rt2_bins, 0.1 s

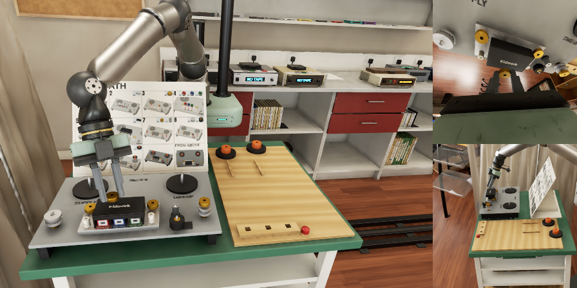R 723 -232 133, 42 19 -89, -41 91 0, 24. Base. Camera 1234 -108 509, -88 17 -45, 16 99 5

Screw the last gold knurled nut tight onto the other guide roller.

0 128 109 128 128 129 124 223 128 128 128
